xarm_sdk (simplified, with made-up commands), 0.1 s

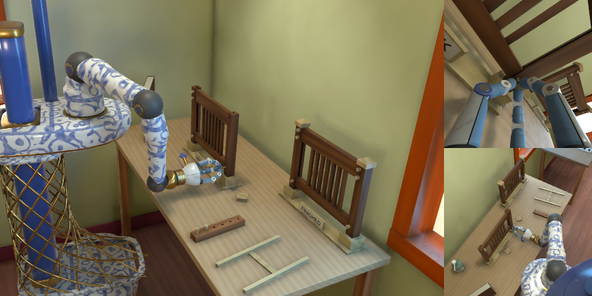R 526 -191 774, 99 16 1, 13 -86 50, 6, tips 0 -12 146, 10 5 146, -9 5 146. Base. Camera 6 -1686 1635, 30 85 -44, 95 -32 4
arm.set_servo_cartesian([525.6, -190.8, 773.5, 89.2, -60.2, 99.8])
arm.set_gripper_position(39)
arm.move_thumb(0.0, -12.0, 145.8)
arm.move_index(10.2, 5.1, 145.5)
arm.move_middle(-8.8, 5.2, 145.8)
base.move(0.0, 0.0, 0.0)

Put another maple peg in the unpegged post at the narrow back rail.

arm.set_servo_cartesian([525.6, -190.9, 773.4, 89.2, -60.1, 99.7])
arm.set_gripper_position(37)
arm.move_thumb(0.0, -13.1, 145.8)
arm.move_index(11.3, 5.2, 145.6)
arm.move_middle(-10.0, 5.2, 145.9)
base.move(0.1, 0.2, 0.0)
